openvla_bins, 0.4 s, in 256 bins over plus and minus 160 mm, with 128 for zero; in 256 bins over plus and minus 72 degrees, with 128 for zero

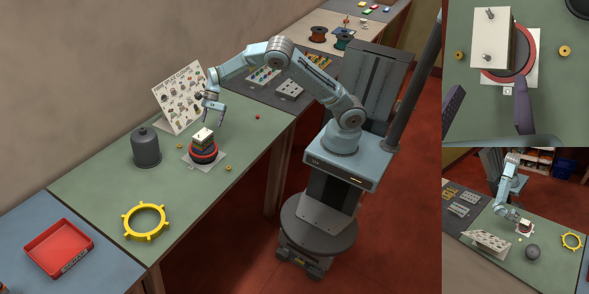R -71 -117 1484, -27 96 4, -91 -27 30, 65. Camera 1040, 0 -75 -66

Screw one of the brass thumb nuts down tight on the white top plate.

111 127 153 144 80 85 230
